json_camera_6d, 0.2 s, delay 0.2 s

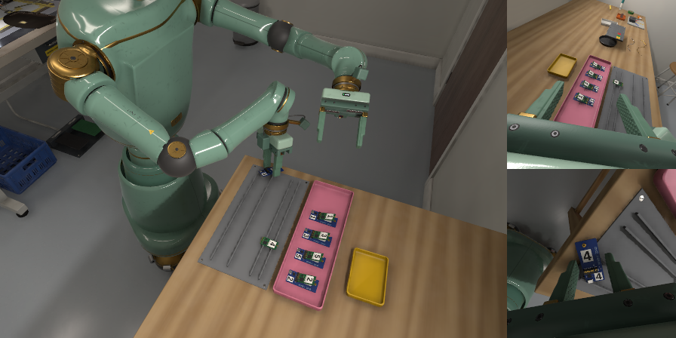R 52 -4 960, -4 82 57, 49 51 -71, 41. L 204 -69 793, -18 95 -24, -98 -15 14, 81. Camera 732, 0 -67 -74
{"right": {"position": [0.052, -0.004, 0.960], "rotation": [0.871, -0.249, 0.424, 0.490, 0.509, -0.707], "gripper": 0.041}, "left": {"position": [0.204, -0.069, 0.793], "rotation": [-0.096, -0.263, -0.960, -0.978, -0.153, 0.140], "gripper": 0.081}}

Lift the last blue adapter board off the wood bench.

{"right": {"position": [0.052, -0.002, 0.962], "rotation": [0.870, -0.248, 0.425, 0.491, 0.507, -0.709], "gripper": 0.041}, "left": {"position": [0.204, -0.069, 0.792], "rotation": [-0.096, -0.263, -0.960, -0.978, -0.153, 0.140], "gripper": 0.081}}
